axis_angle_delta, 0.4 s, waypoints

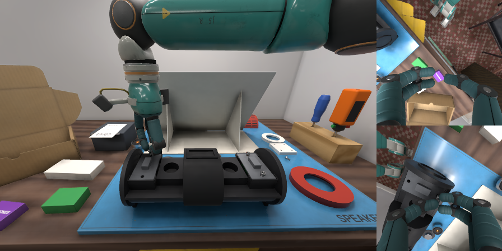R 456 25 909, -1 0 -100, 92 39 -1, 0, tips 0 -10 129, 12 8 131, -12 5 129. L 336 252 998, 1 -1 -100, -63 77 -1, 15, tips 0 17 129, 12 -15 131, -12 -15 131. Base. Head -9 23. Camera 200 -15 1074, 91 -15 -39, -16 -99 0

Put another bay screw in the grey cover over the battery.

right position: 0.1 -0.2 -0.5; rotation: 0.44 -0.40 -0.80 0.3; thumb: 0.0 0.3 -0.1; index: 0.0 -0.4 -0.2; middle: 0.0 0.1 0.0
left position: 0.0 0.0 0.0; rotation: -0.67 0.60 -0.44 0.6; gripper: 1.5; thumb: 0.0 0.0 0.0; index: 0.0 0.0 0.0; middle: 0.0 0.0 0.0
base: 0.0 0.0 0.0
